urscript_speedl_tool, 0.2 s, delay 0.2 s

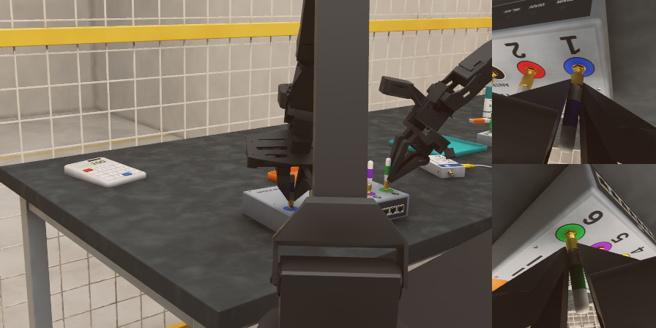R 253 303 1072, -57 82 0, 1 1 -100, 8. L 76 304 966, -4 83 56, -100 0 -8, 8. Camera 376, 0 26 97, 100 -2 0

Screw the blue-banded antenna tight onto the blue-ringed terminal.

speedl(in_tool([0.002, -0.003, -0.002, 0.01, 0.00, 0.01]), a=5) # right
rq_move(255) # right
speedl(in_tool([-0.001, -0.004, 0.001, 0.01, -0.01, 0.02]), a=5) # left
rq_move(255) # left
